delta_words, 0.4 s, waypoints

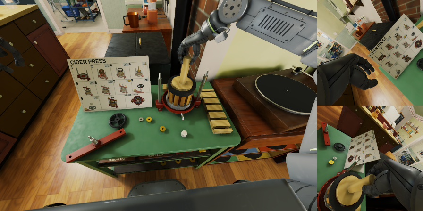R 115 255 433, 1 100 3, -91 0 42, 24, tips 13 21 104, 18 57 105, 3 58 105, -10 52 102, -23 54 92. L -439 198 309, 0 100 0, -10 0 -99, 20, tips 12 -23 105, 20 -55 106, 5 -56 105, -8 -33 56, -18 -33 50. Base. Head -6 52. Camera 540, 0 78 62, 100 0 0

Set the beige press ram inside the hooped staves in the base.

R left 1 down 64 near 1 tipaway 0 close 15t501516495i499490497m500493498r500500500l500500500 L right 0 open 1t500500500i500501500m500500500l500500500
